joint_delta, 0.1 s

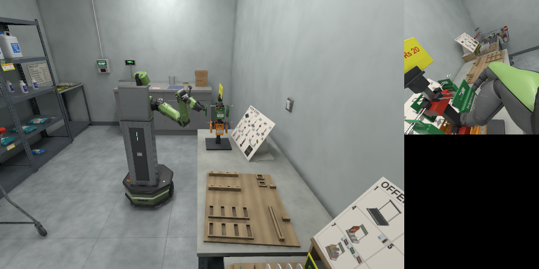R joints 115 133 95 -101 52, -371 -605 1143, 3 -88 -47, -100 -4 1, 33, tips 14 13 124, 15 78 125, 6 45 63, -10 43 56. Torso joints 489. Base. Camera -1774 -649 1579, 91 4 -42, 5 -100 1

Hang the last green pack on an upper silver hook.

R501490480518498485t501518497i502482497m500500500r500500500 B500500500
